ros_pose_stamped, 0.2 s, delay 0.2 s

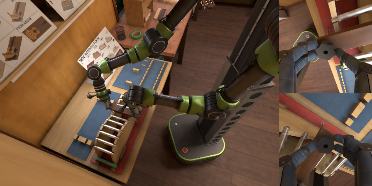R 671 -57 1020, 1 -7 -100, 10 -99 7, 33, tips 0 -26 145, 12 24 146, -12 24 146. L 520 34 1021, -5 5 -100, 58 -81 -7, 33, tips 0 27 145, 12 -23 146, -12 -23 146. Base. Camera 483 480 1846, -1 -56 -83, -98 17 -10
right_pose: {position: {x: 0.6712, y: -0.0570, z: 1.0204}, orientation: {x: 0.998, y: 0.049, z: 0.003, w: 0.035}}
right_gripper: {position: 0.0329}
right_thumb: {thumb_x: 0.0000, thumb_y: -0.0262, thumb_z: 0.1450}
right_index: {index_x: 0.0115, index_y: 0.0237, index_z: 0.1462}
right_middle: {middle_x: -0.0115, middle_y: 0.0239, middle_z: 0.1465}
left_pose: {position: {x: 0.5198, y: 0.0344, z: 1.0211}, orientation: {x: -0.952, y: -0.305, z: 0.015, w: 0.032}}
left_gripper: {position: 0.0329}
left_thumb: {thumb_x: 0.0000, thumb_y: 0.0267, thumb_z: 0.1453}
left_index: {index_x: 0.0115, index_y: -0.0234, index_z: 0.1462}
left_middle: {middle_x: -0.0115, middle_y: -0.0233, middle_z: 0.1463}
base: {forward: 0.0000, left: 0.0000, turn_left: 0.000}

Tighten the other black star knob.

right_pose: {position: {x: 0.6717, y: -0.0552, z: 1.0216}, orientation: {x: 0.994, y: 0.105, z: 0.003, w: 0.027}}
right_gripper: {position: 0.0134}
right_thumb: {thumb_x: 0.0000, thumb_y: -0.0096, thumb_z: 0.1397}
right_index: {index_x: 0.0115, index_y: 0.0110, index_z: 0.1423}
right_middle: {middle_x: -0.0115, middle_y: 0.0112, middle_z: 0.1426}
left_pose: {position: {x: 0.5211, y: 0.0336, z: 1.0216}, orientation: {x: -0.933, y: -0.358, z: 0.011, w: 0.027}}
left_gripper: {position: 0.0136}
left_thumb: {thumb_x: 0.0000, thumb_y: 0.0104, thumb_z: 0.1398}
left_index: {index_x: 0.0115, index_y: -0.0120, index_z: 0.1428}
left_middle: {middle_x: -0.0115, middle_y: -0.0118, middle_z: 0.1426}
base: {forward: 0.0000, left: 0.0001, turn_left: 0.000}
